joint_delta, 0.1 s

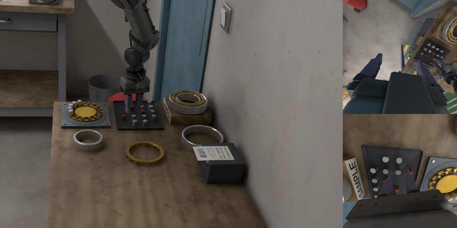R joints 63 50 -114 93 -45 -19 38, 366 -315 903, 0 0 -100, -100 -1 0, 28. L joints 22 -10 -36 91 12 -115 26, 463 -30 1123, 0 0 -100, 0 -100 0, 94. Torso joints 663. Base. Camera -242 -1711 1726, 42 77 -48, 90 -43 10

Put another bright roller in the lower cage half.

R491488502474507508497500 B500500500
